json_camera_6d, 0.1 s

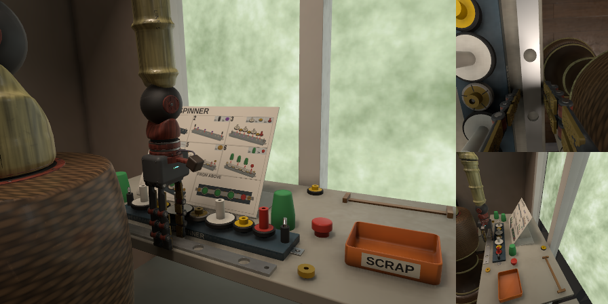R -121 175 710, 4 98 21, -54 20 -82, 44. Camera 338, -4 -98 -21
{"arm": {"position": [-0.121, 0.175, 0.710], "rotation": [0.844, 0.081, -0.531, -0.536, 0.196, -0.821], "gripper": 0.044}}

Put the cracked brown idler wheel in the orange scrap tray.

{"arm": {"position": [-0.121, 0.166, 0.709], "rotation": [0.843, 0.081, -0.531, -0.536, 0.196, -0.821], "gripper": 0.044}}
